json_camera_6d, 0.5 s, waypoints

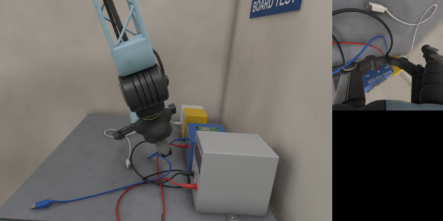R -27 84 750, 7 47 88, -43 -78 45, 3, tips 0 -15 158, 30 94 177, 0 11 161, -30 95 176. Camera 378, 7 -95 -29
{"arm": {"position": [-0.027, 0.084, 0.750], "rotation": [-0.899, 0.411, -0.152, -0.433, -0.782, 0.449], "gripper": 0.003, "thumb": [0.000, -0.015, 0.158], "index": [0.030, 0.094, 0.177], "middle": [0.000, 0.011, 0.161], "ring": [-0.030, 0.095, 0.176]}}

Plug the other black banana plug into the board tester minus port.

{"arm": {"position": [-0.003, 0.098, 0.744], "rotation": [-0.967, 0.229, 0.114, -0.155, -0.878, 0.453], "gripper": 0.000, "thumb": [0.000, -0.003, 0.151], "index": [0.030, 0.094, 0.177], "middle": [0.000, -0.007, 0.149], "ring": [-0.030, 0.096, 0.176]}}
